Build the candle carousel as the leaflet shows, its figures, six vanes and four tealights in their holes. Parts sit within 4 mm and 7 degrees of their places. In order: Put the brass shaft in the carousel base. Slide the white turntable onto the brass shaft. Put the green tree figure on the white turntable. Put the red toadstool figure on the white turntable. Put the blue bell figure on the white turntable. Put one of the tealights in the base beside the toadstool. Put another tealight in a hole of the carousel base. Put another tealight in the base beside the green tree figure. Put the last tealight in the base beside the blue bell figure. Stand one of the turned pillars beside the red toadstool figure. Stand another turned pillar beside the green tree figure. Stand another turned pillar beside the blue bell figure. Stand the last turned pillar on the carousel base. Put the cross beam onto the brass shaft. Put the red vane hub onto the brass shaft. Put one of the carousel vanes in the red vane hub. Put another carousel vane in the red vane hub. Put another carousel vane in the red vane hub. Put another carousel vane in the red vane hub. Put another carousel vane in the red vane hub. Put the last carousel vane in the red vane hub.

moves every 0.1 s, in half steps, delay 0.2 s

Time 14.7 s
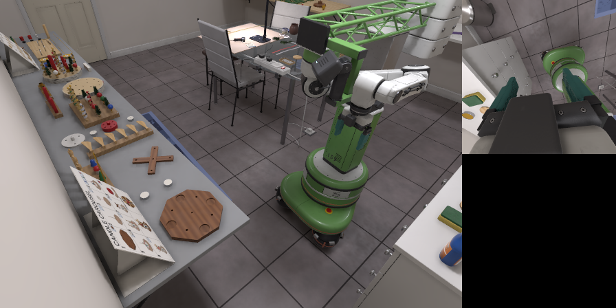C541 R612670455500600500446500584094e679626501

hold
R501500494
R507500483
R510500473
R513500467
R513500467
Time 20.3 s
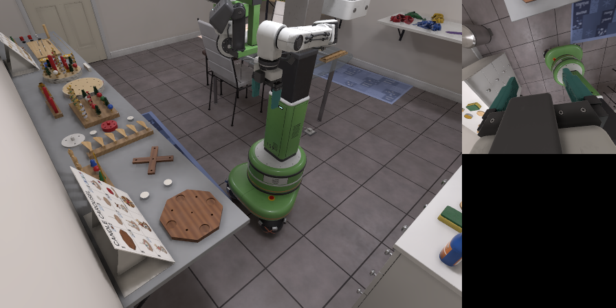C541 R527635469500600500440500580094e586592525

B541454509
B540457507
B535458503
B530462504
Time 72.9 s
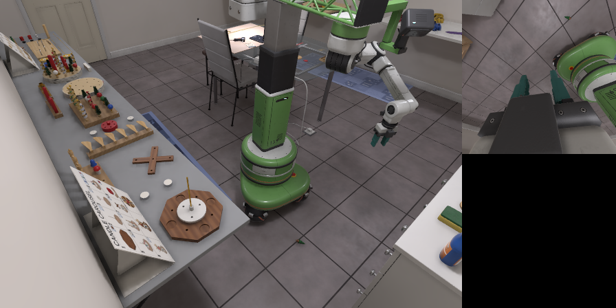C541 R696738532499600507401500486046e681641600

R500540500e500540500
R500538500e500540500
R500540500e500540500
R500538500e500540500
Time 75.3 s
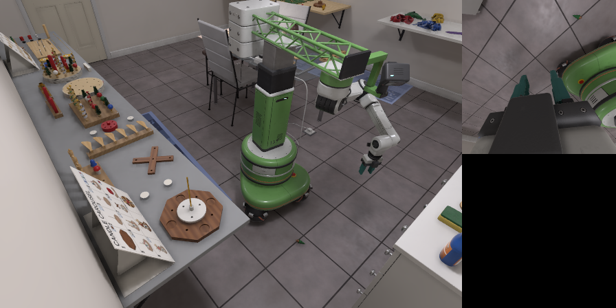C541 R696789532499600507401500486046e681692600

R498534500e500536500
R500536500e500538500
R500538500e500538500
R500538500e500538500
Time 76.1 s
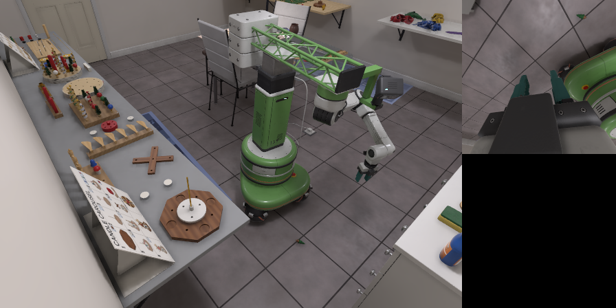C541 R696804532499600507401500486046e681708600

R500538500e500540500
R500538500e500540500
R500534500e500536502
R500526500e500530502
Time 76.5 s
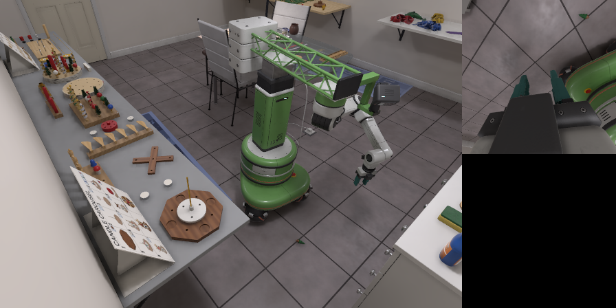C541 R696814532499600507401500486046e681717600

R500518500e500522502
R500512500
hold
hold
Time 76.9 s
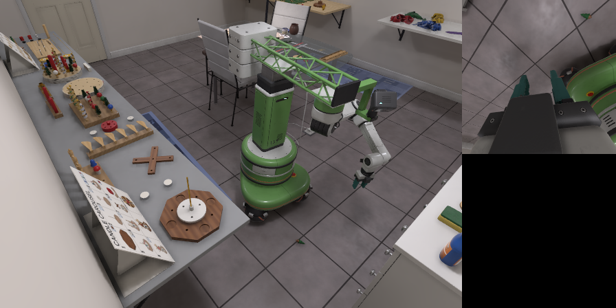C541 R696820532499600507401500486046e681723600

hold
hold
R500506500e500508500
R500520500e500520500
R500534500e500534500
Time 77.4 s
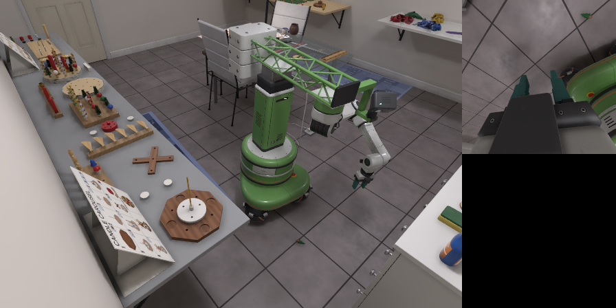C541 R696820532499600507401500486046e681724600

R500546500e500544498
R500548500e500546498
R500544500e500542500
R498542500e500542500
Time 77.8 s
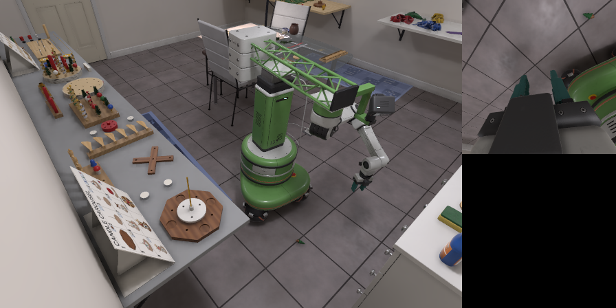C541 R696826532499600507401500486046e681730600

R498540500e500542500
R500542500e500544500
R502544500e500544500
R500542500e500542500
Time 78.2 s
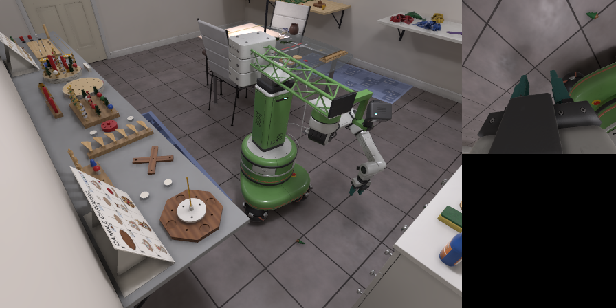C541 R696836532499600507401500486046e681740600

R500536500e500538500
R500524500e500528502
hold
hold
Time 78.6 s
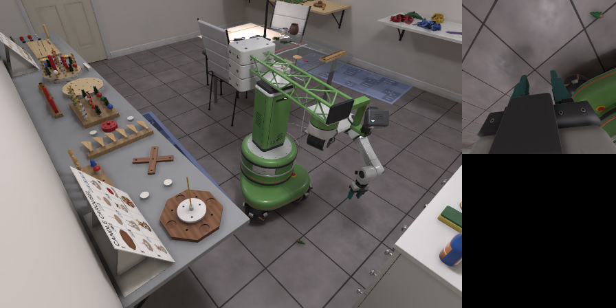C541 R696845532499600507401500486046e681748600

hold
hold
hold
R491510495
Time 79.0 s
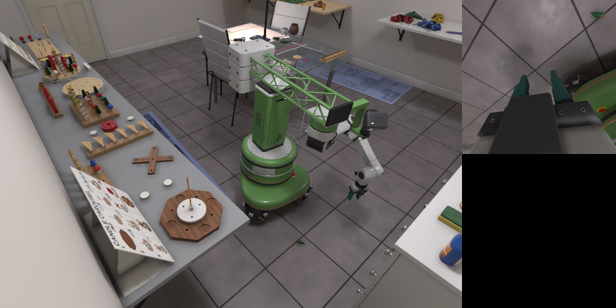C541 R696846532499600507401500486046e681750600

R481524490
R466544483502496500500
R454560478504494502500
R441576471506490501500
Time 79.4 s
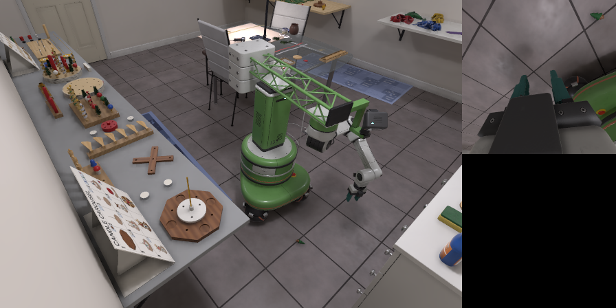C541 R693850531499600507401500486046e681752599

R433588466510482503500
R428592464516474505500
R426590465523464508500
R422588465527452512500
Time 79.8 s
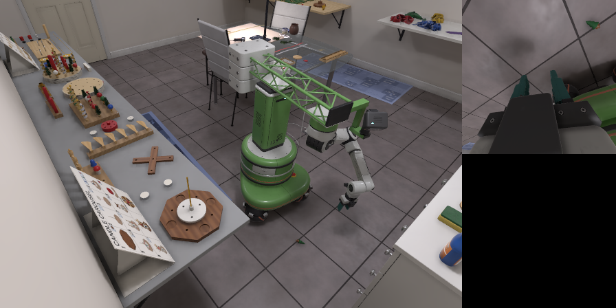C541 R680867524496599513403499475046e682767592

R418586463532442517500
R416584461534434525500
R414582460535428531500
R416582455531430533500
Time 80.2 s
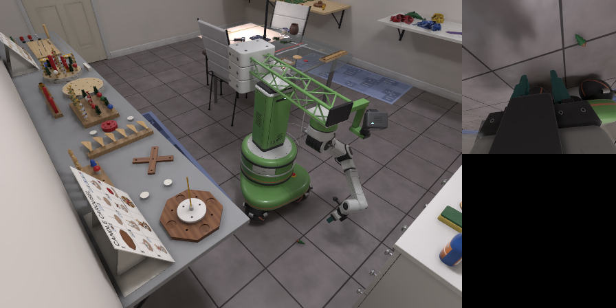C541 R664886517478593529419499441046e678789576

R417584453523436534500
R424584459517446529500
R431584468510458521500
R440574479505474514500
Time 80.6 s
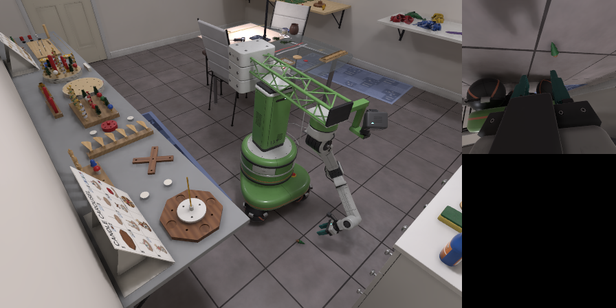C541 R648901509445578529452499412046e664808558

R451560488503486506500
R467542495500494502500
R482524500500498500500
R494510501
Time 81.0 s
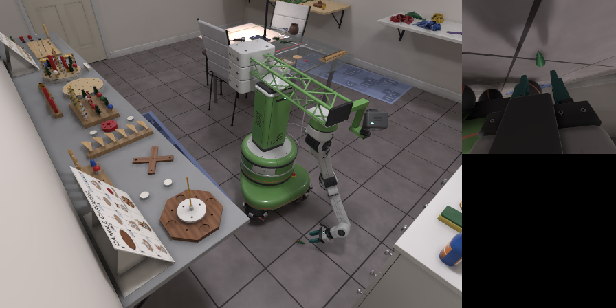C541 R633918503430569519473500404046e653816545

R498504500
hold
hold
hold
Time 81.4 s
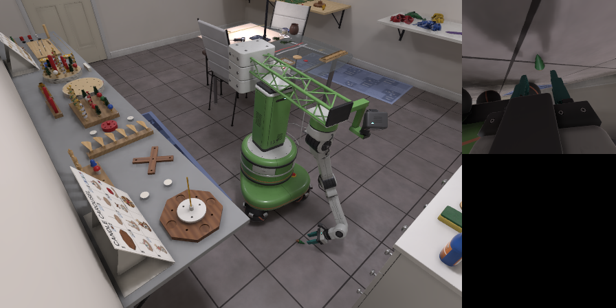C541 R632920503430569519474500403046e651817543

hold
hold
hold
R500498502
R502496504
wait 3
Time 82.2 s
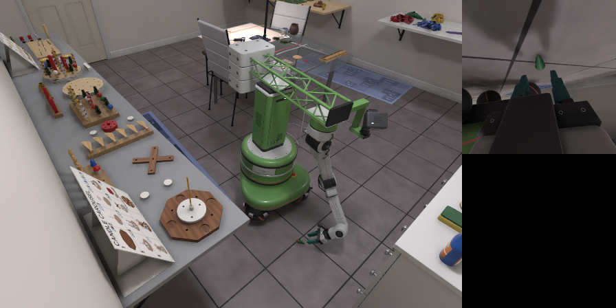C541 R632920504430569519474500404046e651817544

R494504501
R488510501500502500500
R476520502500504502500
R468530505
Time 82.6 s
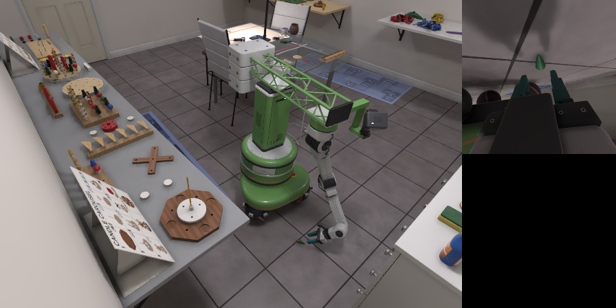C541 R631920504430569519474500404046e651817544

R461538508500502500500
R457540510500502500500
R463536509
R473528509500500500460e486508479
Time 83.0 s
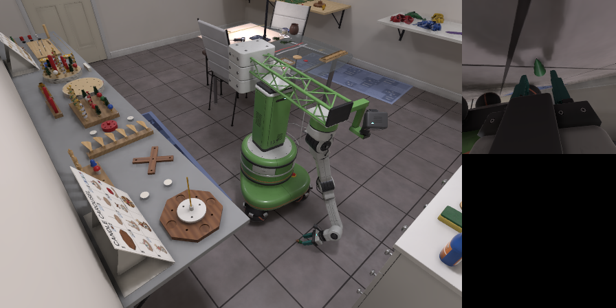C541 R624927505430568520472500404046e647819539

R482518506500500498460
R492510503500500498460
R498504500500500500460
R500500500500500500465
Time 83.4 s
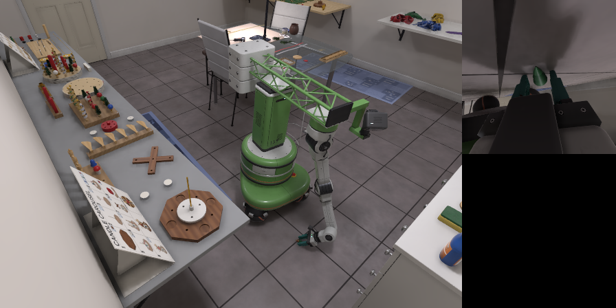C541 R619932507430569521471500404039e644821534

hold
hold
R500500500
hold
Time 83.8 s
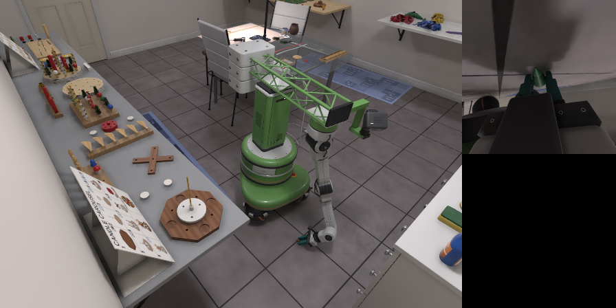C541 R619932507430569521471500404028e644821534

hold
R500496500
R500492500
R500484500
R502478500
R506470499500502498500
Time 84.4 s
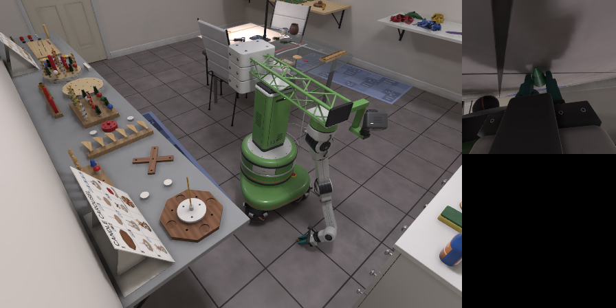C541 R619931507430569521471500404028e644821535

R512462499499502492500
R524454500495504484500
R536446501492506479500
R550438499489508471500
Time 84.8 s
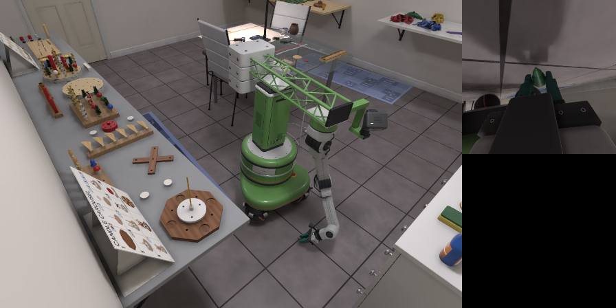C541 R621925507434572521470500405028e645820545

R562432496489510467500
R570428494487510463500
R574426493484510461500
R578426493482510461500
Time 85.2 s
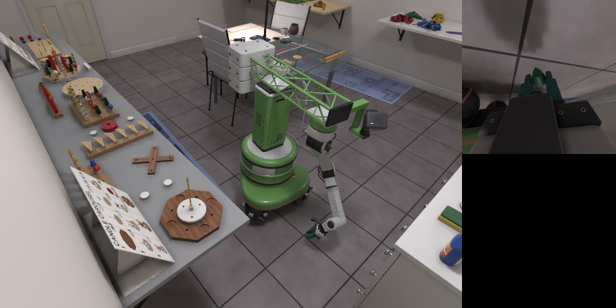C541 R632911506453587518464500407028e654813561

R577426491482510461500
R577426489482510461500
R579424489482510461500
R581424489480510462500e520458542
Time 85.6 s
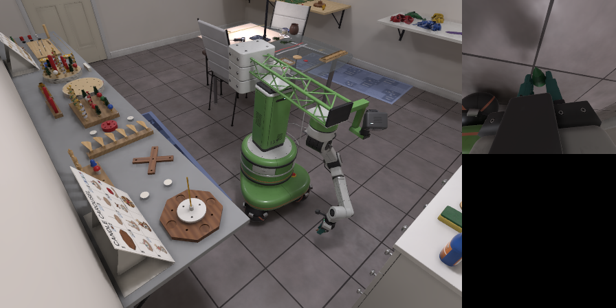C541 R647898505478597510458500409028e664802573

R579424489480510462500
R579424489480510462500
R579422489478512462500
R579422491476512462500
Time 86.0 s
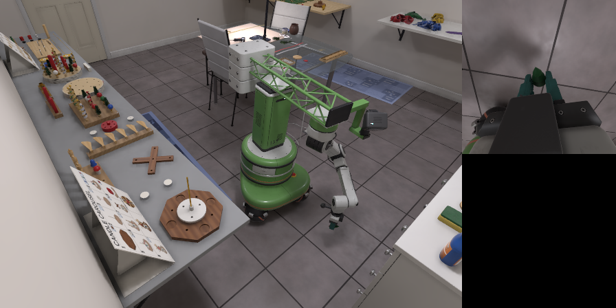C541 R665879502509599495451500413028e669793582

R577420491476510462500
R577418491477510464500
R576418491475510464500
R574420491475510466500
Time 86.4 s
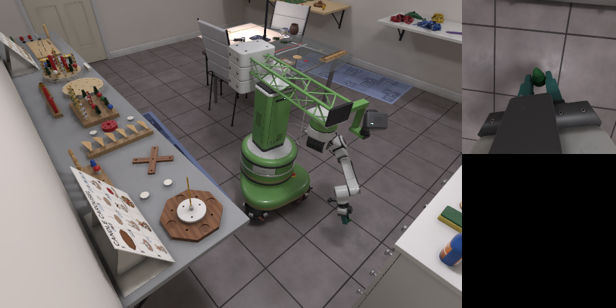C541 R680865500532592479445500417028e671783591

R568424494475508468500
R556434495480508474500
R544448496484506479500
R528466497491504487500
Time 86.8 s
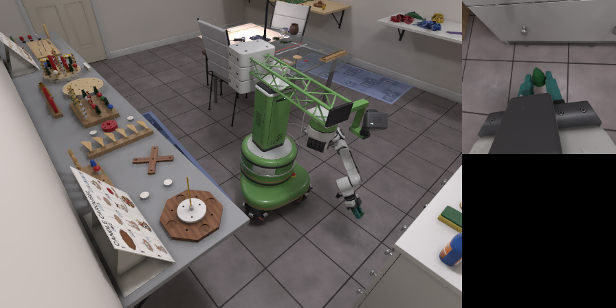C541 R697846499552575459439500421028e668774601

R516480501495502492500
R508490499
hold
R500500500
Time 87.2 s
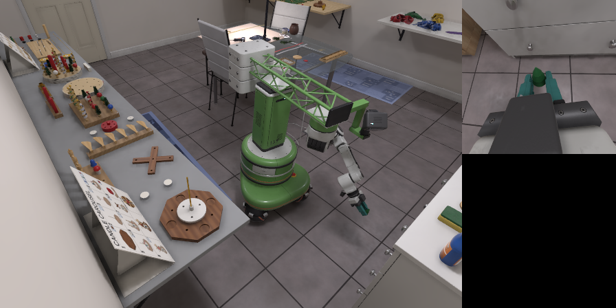C541 R703839498557567453436501423028e666771604

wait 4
R500494500e500494500
R500486500e500486500
R500480500e500480500
R500474500e500474500
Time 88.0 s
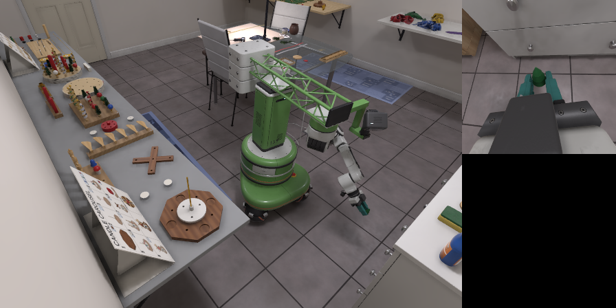C541 R703839498557567453436501423028e666770604

R500468500e500468500
R500460500e500462500
R500456500e500458500
R500450500e500454502
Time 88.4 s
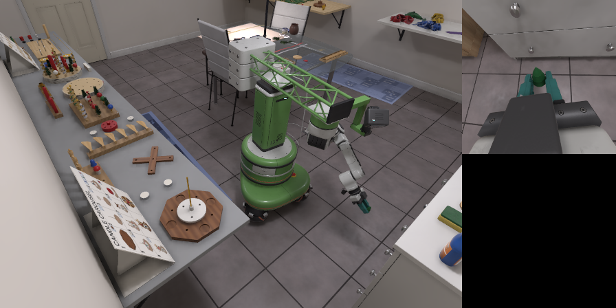C541 R703833498557567453436501423028e666765604

R500450500e500452502
R500450500e500452502
R500452500e500452500
R500452500e500454500
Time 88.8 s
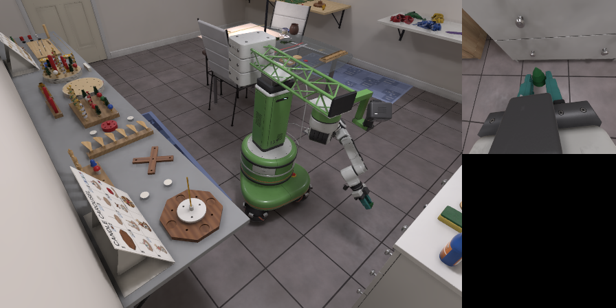C541 R703823498557567453436501423028e666755605

R500456500e500456500
R500456500e500456500
R500456500e500456500
R500454500e500456500
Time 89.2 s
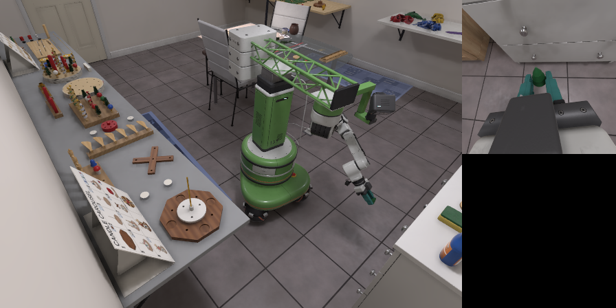C541 R703813498557567453436501423028e666745605

R500458500e500458500
R500456500e500456500
R500454500e500454500
R500454500e500454500
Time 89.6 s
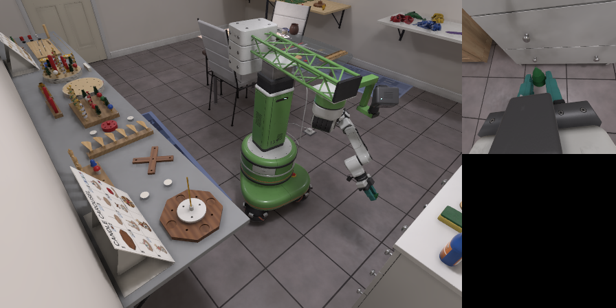C541 R703804498557567453436501423028e666736605

R500456500e500456500
R500456500e500458500
R500458500e500458500
R500456500e500456500
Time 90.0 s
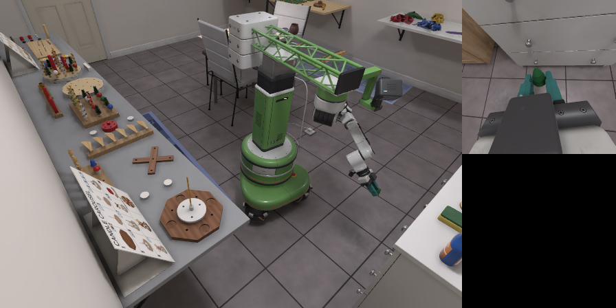C541 R703794498557567453436501423028e666726605

R500456500e500456500
R498458500e500458500
R500460500e498460500
R500456500e500456500
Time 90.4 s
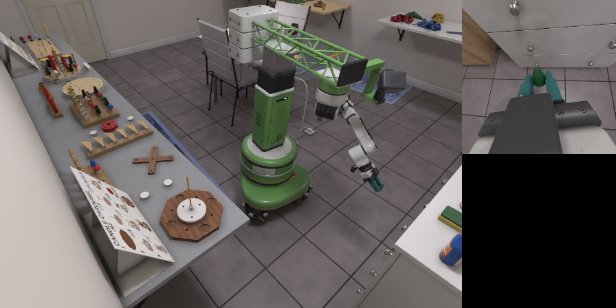C541 R703785498557567453436501423028e666717605

R500452500e500454500
R500452500e500454500
R500454500e500454500
R500456500e500454500
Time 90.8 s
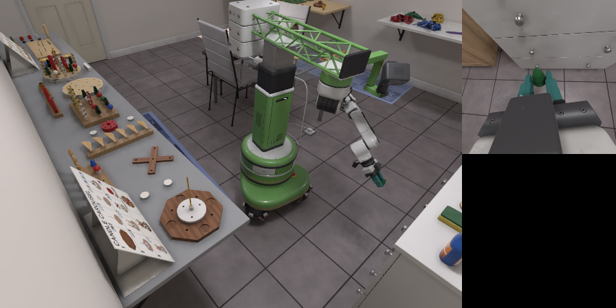C541 R703776498557567453436501423028e666708605

R500456500e500456500
R500456500e500458500
R500456500e500458500
R500456500e500456500
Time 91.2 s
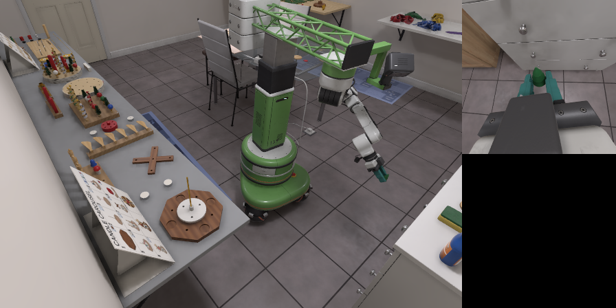C541 R703766498557567453436501423028e666698605

R500456500e500456500
R498456500e500458500
R498458500e500460500
R500458500e500460500
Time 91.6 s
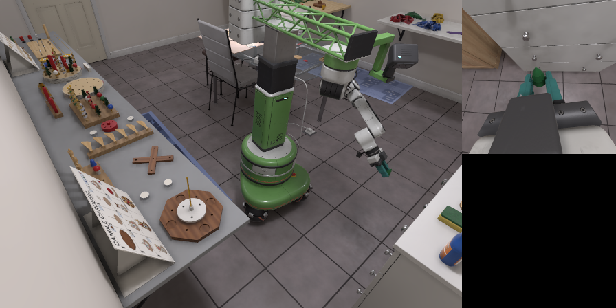C541 R703757498557567453436501423028e666689605

R500460500e500460500
R500462500e498460500
R500462500e498460500
R500466500e498462498
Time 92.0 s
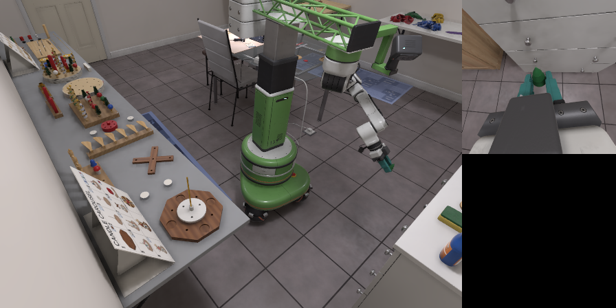C541 R703748498557567453436501423028e666680605

R500472500e498468498
R500478500e498476500
R500484500e500486500
Re500494500
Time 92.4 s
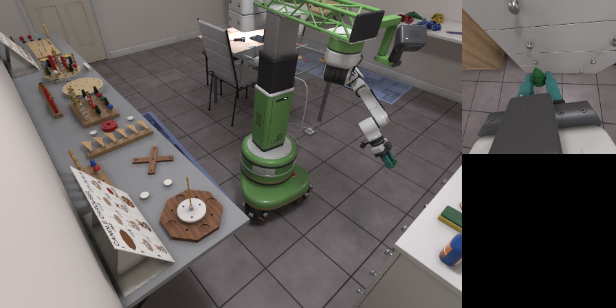C541 R703741498557567453436501423028e666672604

hold
hold
hold
R500492500
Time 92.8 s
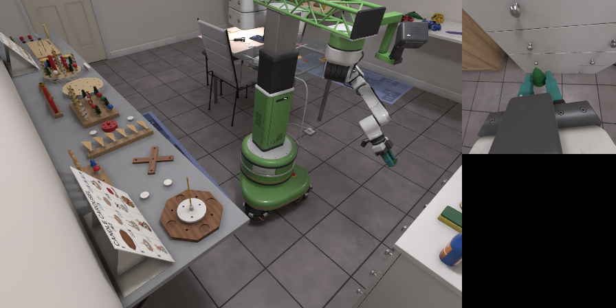C541 R703740498557567453436501423028e666671604

R500480500e500482500
R498466500e500466500
R498454500e500454500
R500446500e502450502
R500446500e502450502
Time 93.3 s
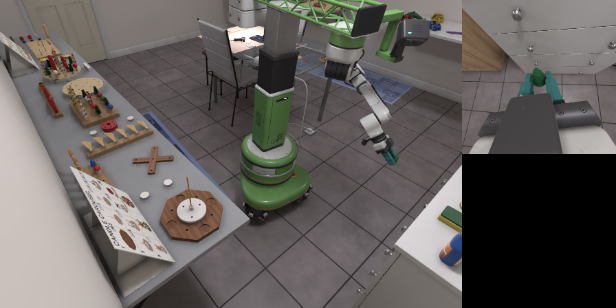C541 R703735498557567453436501423028e666667604

R500452500e502454502
R500458500e500458500
R500458500e500458500
R500458500e500456500
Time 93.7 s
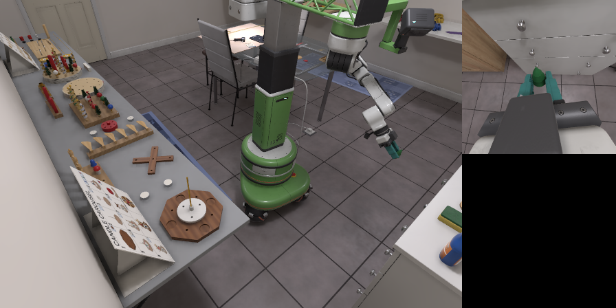C541 R703725498557567453436501423028e666657605

R500460500e498458500
R500470500e496464498
R500486500e498482498
R500496500e500496500
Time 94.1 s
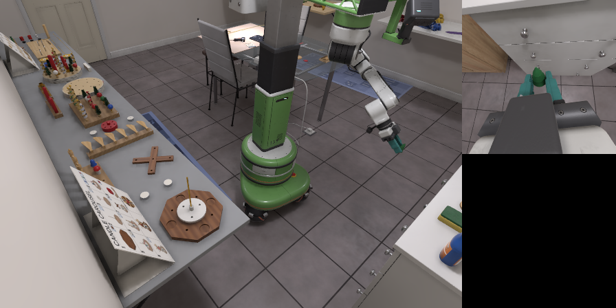C541 R703717498557567453436501423028e666648605

Re500502502
hold
hold
hold
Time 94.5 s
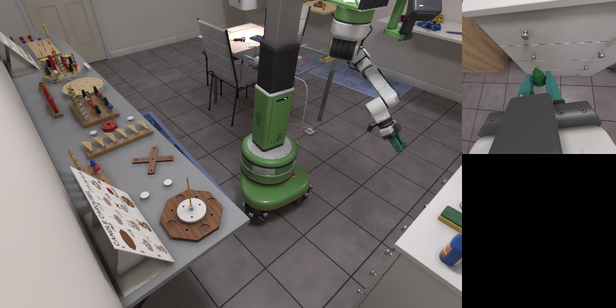C541 R703714498557567453436500423028e666646604

B500498496
B499494488
B499490479
B499486471
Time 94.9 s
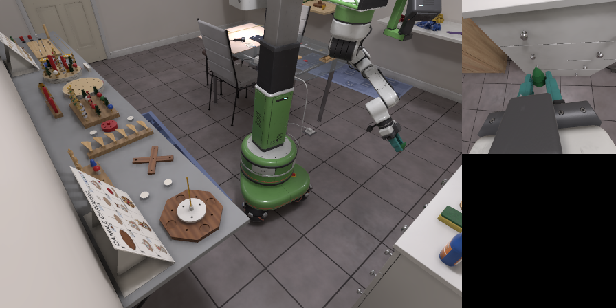C541 R701714497557567453436500424028e666645604

B498482462
B497478454
B496474446
B496471439
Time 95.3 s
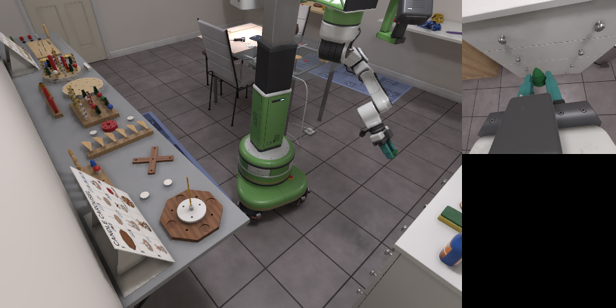C541 R683714482552567447428500430028e659645594

B495468434
B495466429
B494464425
B494462422
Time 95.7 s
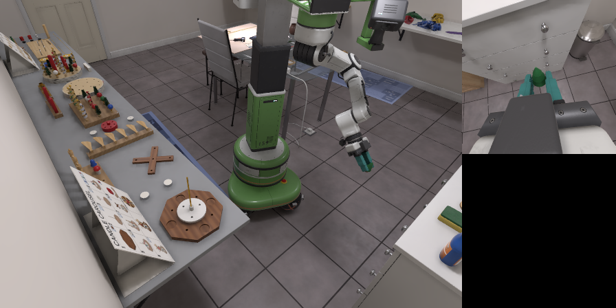C541 R645714460541567438416501445028e644645575

B494462419
B494461419
B494461420
B494462421
